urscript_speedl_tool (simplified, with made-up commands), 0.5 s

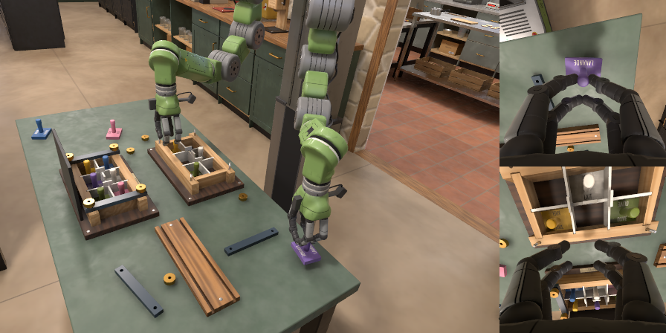R -211 563 985, 0 100 -1, 48 -1 -88, 36, tips 19 -26 146, 18 26 146, -18 25 146, -18 -25 147. L 187 609 626, 0 100 0, 39 0 -92, 11, tips 19 14 145, 18 -13 146, -18 -5 144, -18 5 144. Base. Camera 697, 5 55 83, 100 -9 0

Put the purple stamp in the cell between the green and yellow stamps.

right: speedl(in_tool([-0.115, -0.266, 0.015, 0.00, 0.01, 0.30]), a=5)
right: rq_move(183)
right: set_thumb([0.000, 0.000, 0.000])
right: set_index([0.000, 0.000, 0.000])
right: set_middle([0.000, 0.000, 0.000])
right: set_ring([0.000, 0.000, 0.000])
left: speedl(in_tool([-0.184, -0.179, -0.088, 0.00, 0.01, -0.10]), a=5)
left: rq_move(255)
left: set_thumb([0.000, 0.007, 0.004])
left: set_index([0.000, -0.012, 0.006])
left: set_middle([0.000, -0.012, 0.007])
left: set_ring([0.000, 0.011, 0.006])
set_base([0.000, 0.000, 0.000])
